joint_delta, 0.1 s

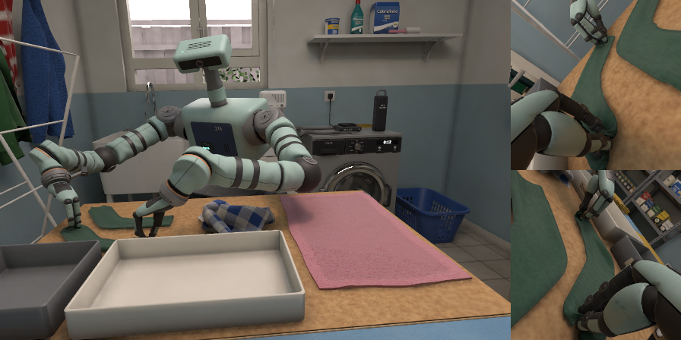R joints 76 31 -30 67 103 -83 -13, 664 -46 835, 5 15 -99, 32 93 16, 0, tips 12 30 106, 19 39 105, 4 37 105. L joints 65 57 -34 90 104 -74 3, 627 184 833, 5 -7 -100, -59 80 -9, 0, tips 15 -40 105, 18 -52 105, 4 -37 104. Torso joints 129. Base. Camera 1062 724 1161, -83 -50 -25, -51 86 -2

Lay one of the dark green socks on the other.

R504513501524510489524500t503529488i496485492m500493496 L513509498514509488523500t500478490i499513495m500506497 B500500500
